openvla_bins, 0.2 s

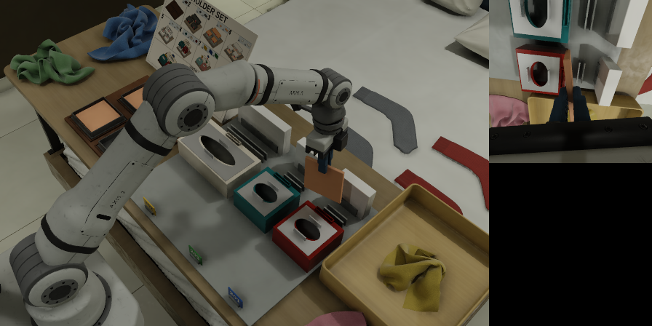R 193 7 1214, 5 73 68, 61 -56 56, 7. Camera 1145, 0 -65 -76

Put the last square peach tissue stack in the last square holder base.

95 116 131 106 110 97 1
